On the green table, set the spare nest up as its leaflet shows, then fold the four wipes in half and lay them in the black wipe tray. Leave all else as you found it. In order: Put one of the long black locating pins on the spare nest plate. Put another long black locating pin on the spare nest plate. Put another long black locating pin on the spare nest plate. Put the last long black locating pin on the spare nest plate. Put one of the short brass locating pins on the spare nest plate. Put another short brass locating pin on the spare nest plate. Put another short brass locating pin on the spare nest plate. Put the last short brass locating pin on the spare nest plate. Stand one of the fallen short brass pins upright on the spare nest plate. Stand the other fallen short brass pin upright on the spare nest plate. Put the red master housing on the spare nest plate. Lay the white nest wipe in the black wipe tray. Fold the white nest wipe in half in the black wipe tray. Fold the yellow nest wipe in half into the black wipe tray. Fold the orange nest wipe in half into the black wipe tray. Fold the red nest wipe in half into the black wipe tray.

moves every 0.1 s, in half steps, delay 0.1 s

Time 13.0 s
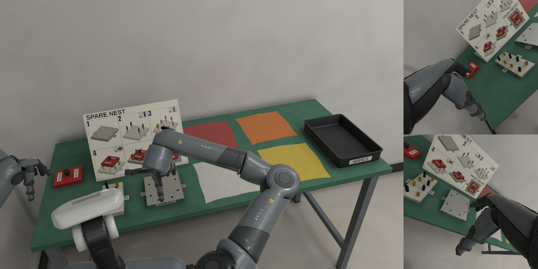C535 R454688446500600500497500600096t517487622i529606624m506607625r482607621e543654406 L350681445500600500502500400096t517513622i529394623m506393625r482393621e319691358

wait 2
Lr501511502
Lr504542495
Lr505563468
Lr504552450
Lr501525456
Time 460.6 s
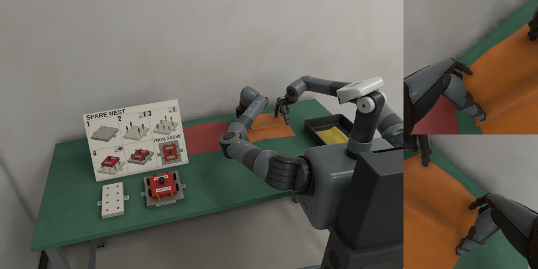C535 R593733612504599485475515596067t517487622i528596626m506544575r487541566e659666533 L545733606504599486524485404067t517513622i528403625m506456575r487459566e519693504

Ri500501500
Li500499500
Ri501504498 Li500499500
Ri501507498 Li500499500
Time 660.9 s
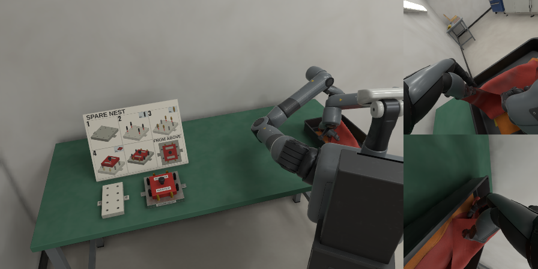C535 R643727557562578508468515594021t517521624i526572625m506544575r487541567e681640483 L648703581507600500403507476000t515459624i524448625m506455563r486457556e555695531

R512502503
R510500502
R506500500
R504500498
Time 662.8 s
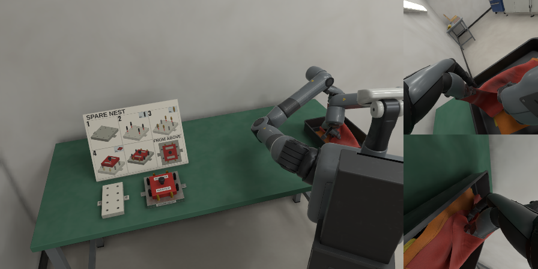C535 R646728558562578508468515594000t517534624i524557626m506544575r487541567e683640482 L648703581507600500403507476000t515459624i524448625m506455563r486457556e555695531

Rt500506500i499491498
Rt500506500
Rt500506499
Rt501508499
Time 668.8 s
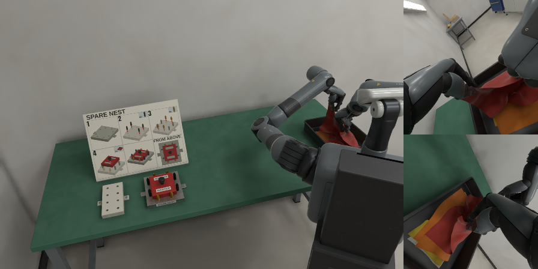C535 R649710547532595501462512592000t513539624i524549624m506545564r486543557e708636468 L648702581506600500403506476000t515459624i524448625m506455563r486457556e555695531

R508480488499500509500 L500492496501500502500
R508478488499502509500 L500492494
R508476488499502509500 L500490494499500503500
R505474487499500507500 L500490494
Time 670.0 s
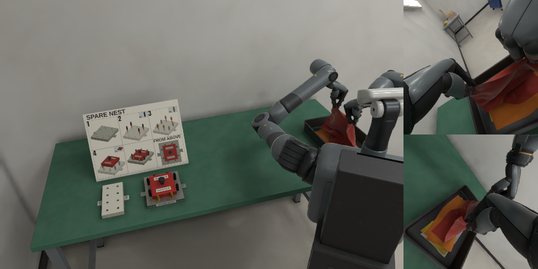C535 R651695539517599500461506592000t513539624i524549624m506545564r486543557e717635457 L647694576501600499403500476000t515459624i524448625m506455563r486457556e556691533

R497472488500500504500e503490486 L493476490499500503500
R495474489500500504500e501490487 L493474490500500504500
R495474489500500504500 L492474492500500504500
R497474493500500504500 L493474494499500503500
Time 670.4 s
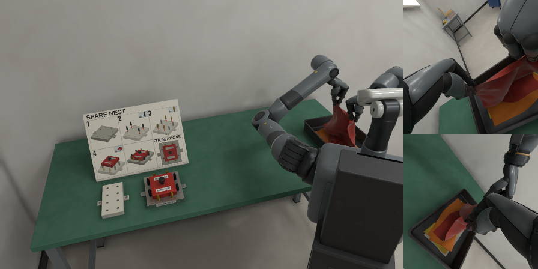C535 R650689537513599501460504592000t513540624i524549624m506545564r486543557e719633454 L645689573498600498403498476000t515459624i524448625m506455563r486457556e556688533

R498472494500500504500 L495476493499500503500
R498472494 L496476495499500503500
R497472493502500504500 L496474495499500503500
R495472493 L496474495
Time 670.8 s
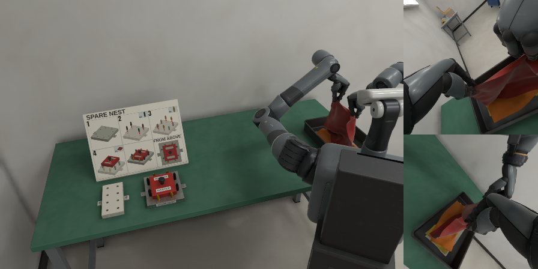C535 R649682535510600501460503592000t513540624i524549624m506545564r486543557e720632451 L644683572496600498403496476000t515459624i524448625m506455563r486457556e557684534

R496474495501500502500 L497474497499500503500
R497474497501500502500 L495474498
R498476496499500503500 L495476498
R498478496499500503500 L497476499501500502500
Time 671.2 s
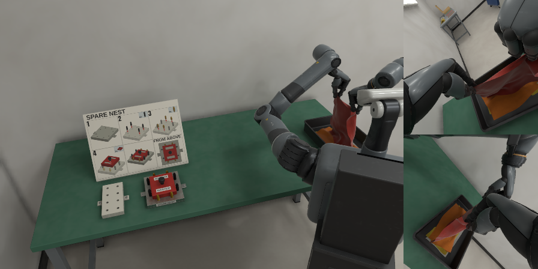C535 R648678534508600502460502591000t513540624i524549624m506545564r486543557e720632451 L643678571495600497403495476000t515459624i524448625m506455563r486457556e558681534

R499480498501500502500 L497478499
R499480498 L499482498
R497484497501500502500 L497484499
R497486497 L497486499498500501500
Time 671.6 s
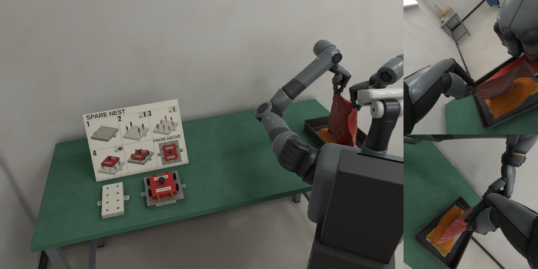C535 R648673534507600502460501591000t513540624i524549624m506545564r486543557e719631450 L643673571494600497403494476000t515459624i524448625m506455563r486457556e560678535

R497488499 L498488501
R500490500 L500490500
R500492500 L500492500
R499494498e498492494 L498494501501500502500
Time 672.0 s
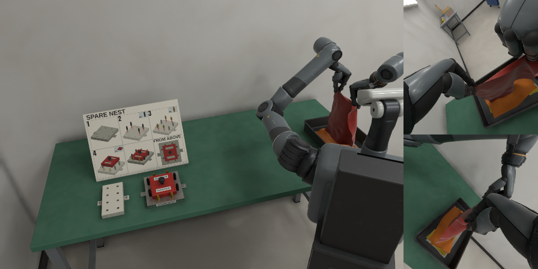C535 R648671534506600502460501591000t513540624i524549624m506545564r486543557e719631450 L643671571494600497403493476000t515459624i524448625m506455563r486457556e560677535

R497496499 L498496501
hold
hold
hold
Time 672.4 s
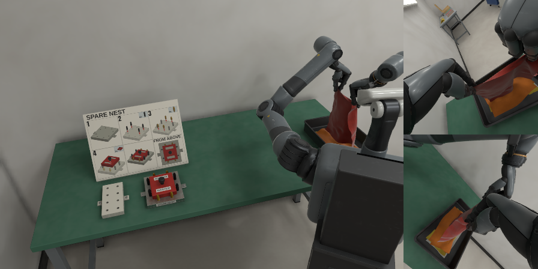C535 R647670534507600502459501591000t513540624i524549624m506545564r486543557e719630450 L642670571493600497403493476000t515459624i524448625m506455563r486457556e561676535

hold
hold
hold
hold
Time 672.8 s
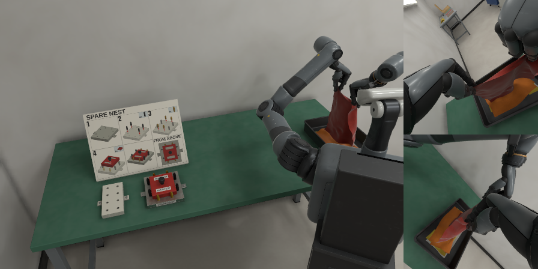C535 R647670534507600502459501591000t513540624i524549624m506545564r486543557e719630450 L642670571493600497403493476000t515459624i524448625m506455563r486457556e561676535

hold
R499500498
R497500497 L496500500
R492498497503498501500 L490500498
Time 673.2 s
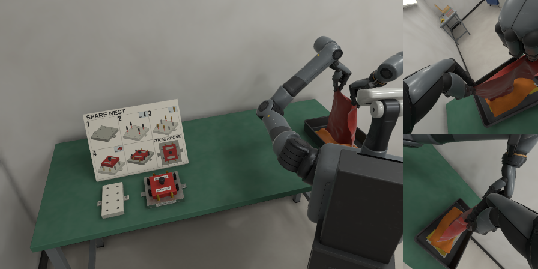C535 R647670534506600502460501591000t513540624i524549624m506545564r486543557e719630450 L642670571493600497403493476000t515459624i524448625m506455563r486457556e561676535

R488498497 L488498497
R485500495500498500500 L486500497
R482500494500496500500 L483500496
R478500494500494500500 L479500496
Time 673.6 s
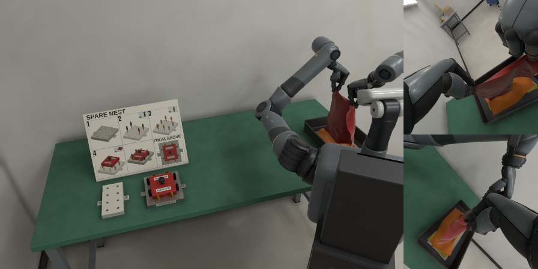C535 R644670533506600503458500591000t513540624i524549624m506545564r486543557e718629450 L640671570493600497403493476000t515459624i524448625m506455563r486457556e559677535

R475500493 L479498496
R475500493500496500500 L477500497
R477500492500494500500 L476500495
R480500493500494500500 L479500496
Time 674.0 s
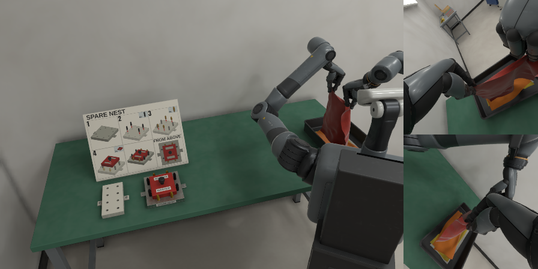C535 R639670532506600503454500589000t512540624i524549624m506545564r486543557e716629452 L635671569493600497403493476000t515459624i524448625m506455563r486457556e555678534

R480500493500496500500 L481500497
R482500494500496500500 L484500498
R485500495500496500500 L486500497
R487500495 L486502497
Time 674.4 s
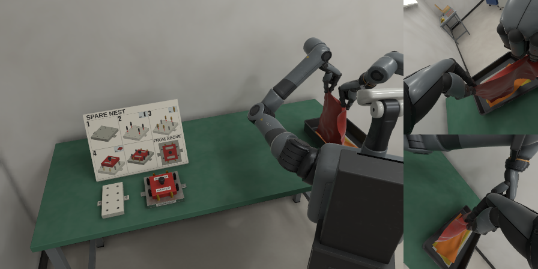C535 R635671531506600503451500587000t512540624i524549624m506545564r486543557e715628454 L631671568493600497403493476000t515459624i524448625m506455563r486457556e551679533

R490502496500498500500 L488502498
R492502497500496500500 L491502499
R494502496 L493502499
R495502498 L496502500
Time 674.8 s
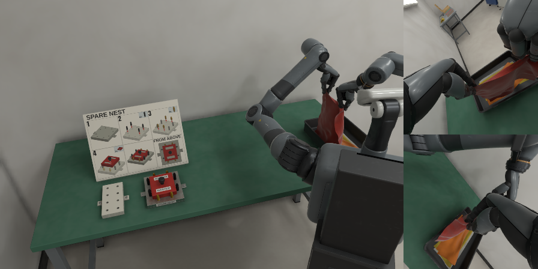C535 R633671530506600503449500586000t512540624i524549624m506545564r486543557e714629455 L628671568493600497403493476000t515459624i524448625m506455563r486457556e549679532

R495502498 L496502500
hold
R499502498 L498502501
R502506499 L501506502
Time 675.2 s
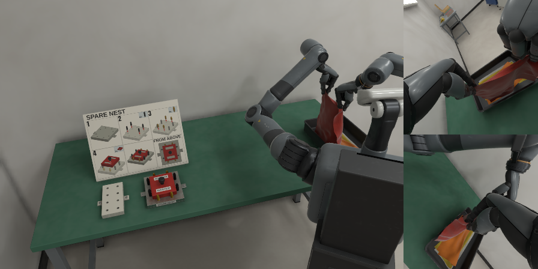C535 R632671530506600504449500586000t512540624i524549624m506545564r486543557e714628455 L628672568493600497403493476000t515459624i524448625m506455563r486457556e548680532

R504508498 L503508501
R504508498 L503508501
R504508498 L503508501
R502506499
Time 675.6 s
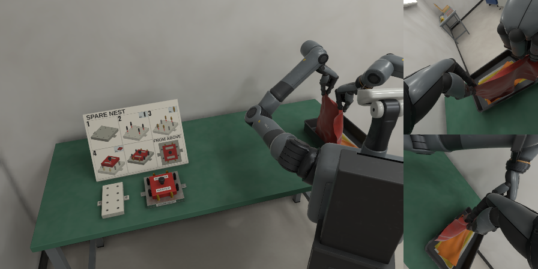C535 R632673530506600504449500586000t512540624i524549624m506545564r486543557e714629455 L628673568493600497403493476000t515459624i524448625m506455563r486457556e548680532

R502504499 L501502502
hold
hold
L501500502
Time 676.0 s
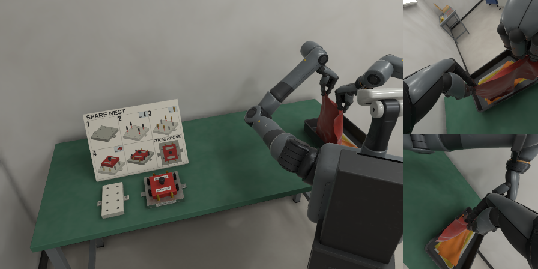C535 R633674530506600504449500586000t512540624i524549624m506545564r486543557e714629455 L628674568493600497403493476000t515459624i524448625m506455563r486457556e548681532

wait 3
R502502499 L500502500
R502506499
R501508497 L501504502
R502510499 L501506502
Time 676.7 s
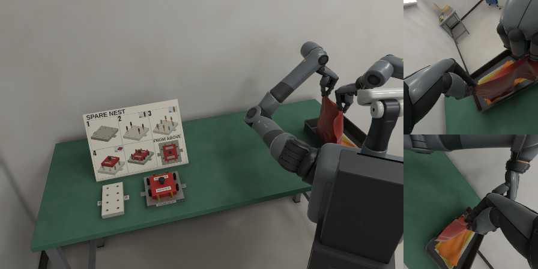C535 R633674530506600504449500586000t512540624i524548624m506545564r486543557e714629455 L628674568493600497403493476000t515459624i524448625m506455563r486457556e548681532

R502512499 L501508502
R502512499e501500497 L501508502
R502512499500498500500e503500497 L503508501
R504512498e503502497 L503508501
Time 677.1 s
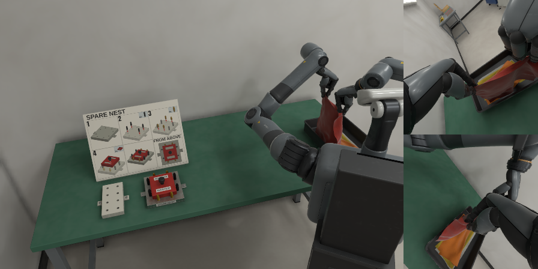C535 R633676531506600503449500586000t512540624i524549624m506545564r486543557e714630455 L629676568493600497403493476000t515459624i524448625m506455563r486457556e548682532

R506514498 L503508501e495502498
R506512500 L505508502e497500499
R510510502500502500500 L508508503e503498501
R514510503 L513508505
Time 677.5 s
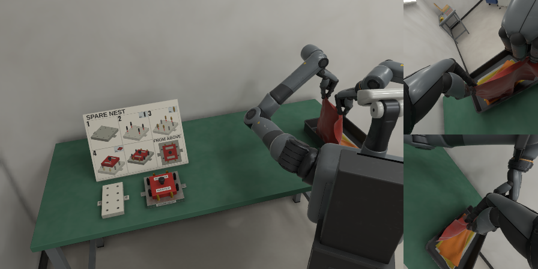C535 R634679531506600504448500586000t512540624i524549624m506545564r486543557e715630455 L629678568493600497403493476000t515459624i524448625m506455563r486457556e547682532

R519508503 L518506506
R520506502 L519504505
R520506502500502500500 L519506505
R520508502 L518506506
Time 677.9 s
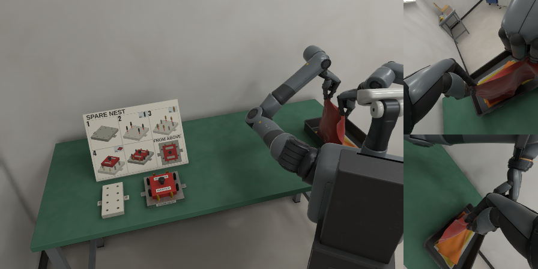C535 R637681531506600504449500586000t512540624i524549624m506545564r486543557e717631454 L632679569493600497403493476000t515459624i524448625m506455563r486457556e549683532

R519508503500502500500 L518506506
R519508503 L518506506
R519508503500502500500 L518506506
R519508503 L516506506
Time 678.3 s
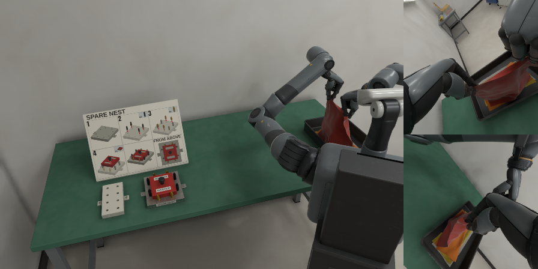C535 R641682533506600504450500587000t512540624i524549624m506545564r486543557e719633453 L637681570493600497403492476000t515459624i524448625m506455563r486457556e553683533

R517508504500502500500 L515508505
R516508502 L515508505
R516508502499502498500 L513506505
R516508502 L512506503
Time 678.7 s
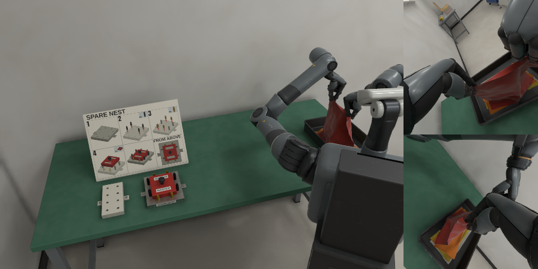C535 R644684533506600504451499587000t512540624i524549624m506545564r486543557e721634452 L640682571493600497403493476000t515459624i524448625m506455563r486457556e554683533

R513506501500502500500 L512506503
R512506502 L510504504
R512506502500502500500 L508504503
R509504501 L508504503
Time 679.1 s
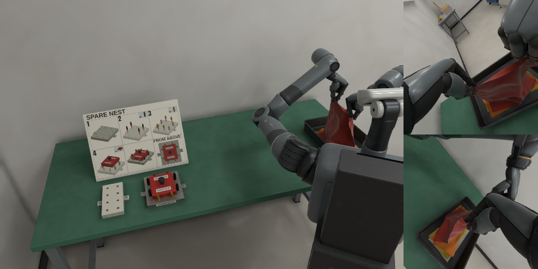C535 R647685534506600504452500588000t512540624i524549624m506545564r486543557e722635451 L642684571493600497403492476000t515459624i524448625m506455563r486457556e556683534

R506504500
L503500501
R504502498498502501500 L503500501
hold
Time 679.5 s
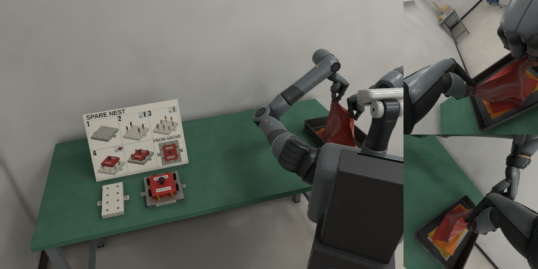C535 R648686534506600504453500588000t512540624i524549624m506545564r486543557e722635451 L643684572493600497403493476000t515459624i524448625m506455563r486457556e557684534

R502500499500500500500
hold
hold
hold
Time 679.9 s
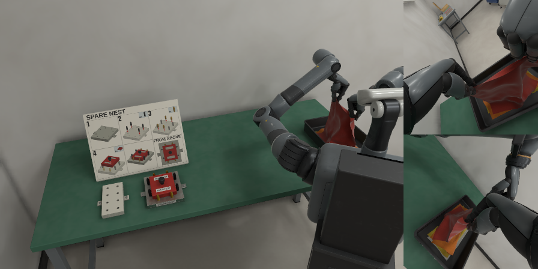C535 R649686534506600503453500588000t512540624i524549624m506545564r486543557e722636451 L643684572493600497403493476000t515459624i524448625m506455563r486457556e557684534

hold
L501500502
R504502498 L503500501
R506504500500502500500 L505500502
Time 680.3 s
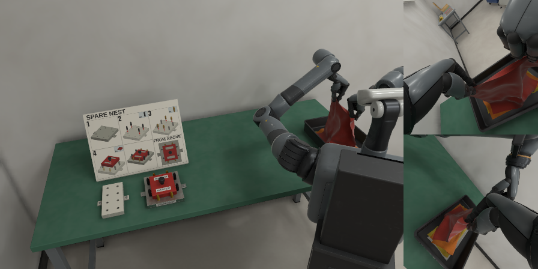C535 R649686534506600503453500588000t512540624i524549624m506545564r486543557e722636451 L644684572493600497403493476000t515459624i524448625m506455563r486457556e557684534

R506504500 L506502504
R509504501 L508504503
R512506502500502500500 L510504502
R516508502 L512504503499500503500
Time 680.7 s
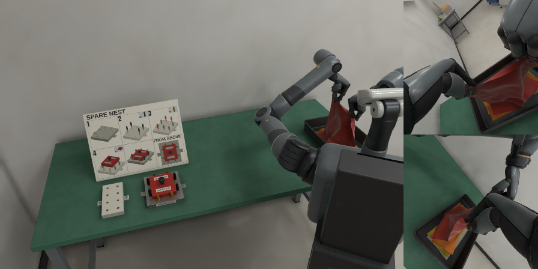C535 R650687535506600503454500589000t512540624i524549624m506545564r486543557e723636450 L645685572493600497403493476000t515459624i524448625m506455563r486457556e559684534

R518508501500502500500 L515506505
R519508503500504500500 L516508506
R519510503 L516508506501500502500
R519512503500504500500 L515508505
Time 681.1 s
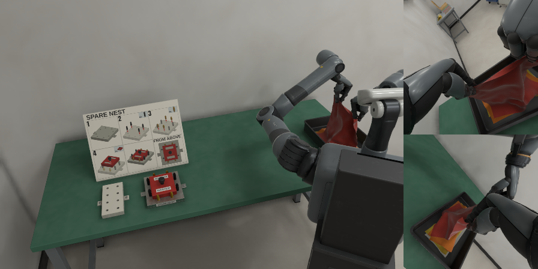C535 R653688535506600503455500590000t512540624i524549624m506545564r486543557e724637449 L648687573492600496403491476000t515459624i524448625m506455563r486457556e561683535

R519512503 L517508504501500502500
R519510503499504498500 L518510506499500503500
R520510502 L516510506
R519512503 L516510506
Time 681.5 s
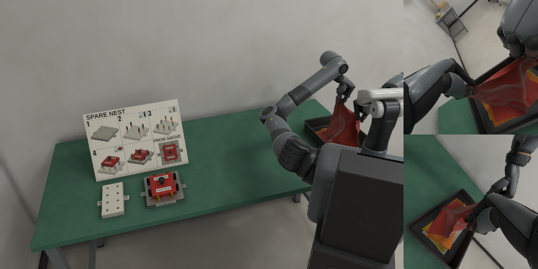C535 R657690537506600503458500591000t512540624i524549624m506545564r486543557e726638448 L652689574490599496403489477000t515459624i524448625m506455563r486457556e565683535

R518514501500502500500 L515508505501500502500
R518514501501504497500 L515510505
R518514501501504497500 L516510506501500502500
R517512504501504497500 L516512506
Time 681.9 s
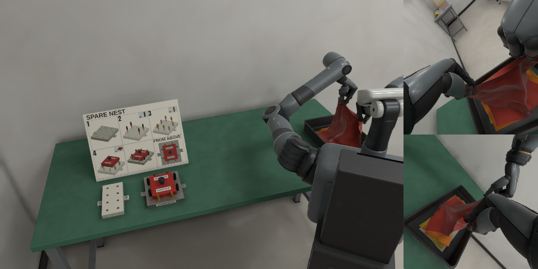C535 R661693537507600503460500591000t512541623i524549624m506545564r486543557e727640447 L655691574489599496403488477000t515459624i524448625m506455563r486457556e568683535

R519512503500502496500e500494494 L515512505501500502500
R518514501502502495500e500494494 L513512505
R515512500 L513510505501500502500
R513512501501504497500 L510508504
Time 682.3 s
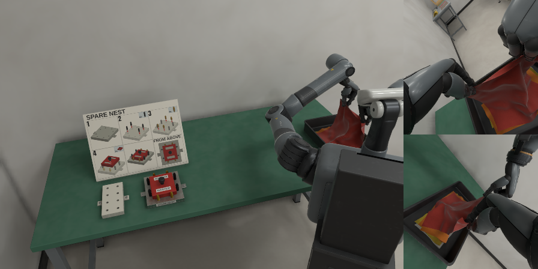C535 R664696538510599504461500592000t512541623i524549624m506545564r486543557e727639447 L658694575488599496404487477000t515459624i524448625m506455563r486457556e571683535

R512510502501504497500 L509508505
R509508501501502497500 L508508503
R506506500501500497500 L505504502498500501500
R506506498501500497500 L503502503
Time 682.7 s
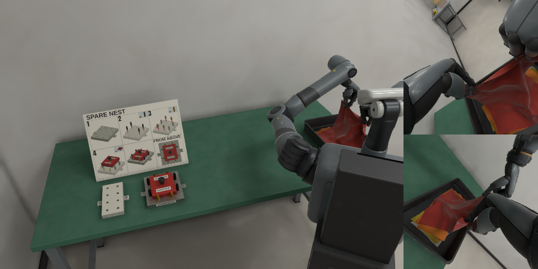C535 R666697539511599505463500593000t512541623i524549624m506545564r486543557e727639446 L660695576487599496404487477000t515459624i524448625m506455563r486457556e572684535

L503502503
R504502498
hold
hold
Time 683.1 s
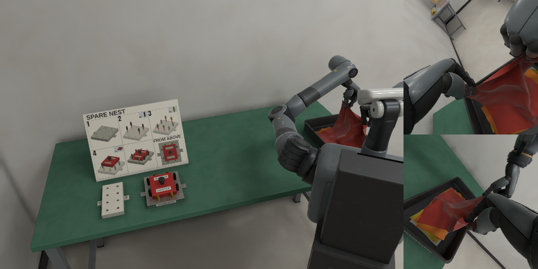C535 R667698539512599505462500593000t512541623i524549624m506545564r486543557e727639446 L661696576487599495404486477000t515459624i524448625m506455563r486457556e573683535

hold
hold
R499500498 L498498501
hold
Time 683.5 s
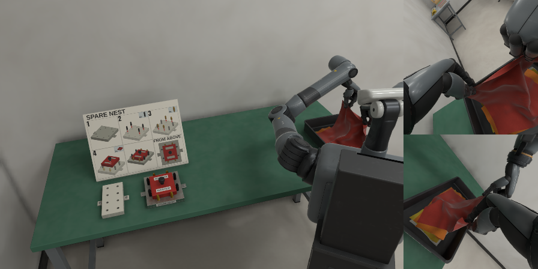C535 R667698539512599505462500593000t512541623i524549624m506545564r486543557e727639446 L661696576487599495404486477000t515459624i524448625m506455563r486457556e573683535

R497498497 L496496500
R497496497498500501500 L494494500
R495494498 L491492499502498499500
R494492496498502501500 L491490499
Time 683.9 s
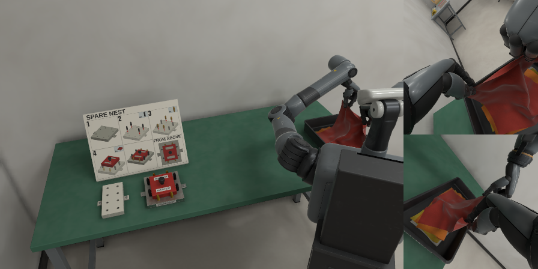C535 R666697539512599505462500593000t512541623i524549624m506545564r486543557e727639447 L660695576487599495404486477000t515459624i524448625m506455563r486457556e573683535

R492490497496502502500 L491490499502500499500
R490490496496500502500 L488488498
R490488496496500502500 L486486497
R488486497497500503500 L484486498502500499500
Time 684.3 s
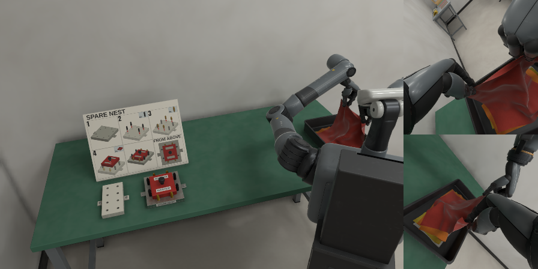C535 R664695538511599503463502593000t512541623i524549624m506545564r486543557e726638448 L658693575487599496404487476000t515459624i524448625m506455563r486457556e570683535

R485486495495500504500 L483484496
R484484494494500502500 L481482497503500501500
R482482494494500502500 L481482497503500501500
R482482494495500504500 L481480495502500499500
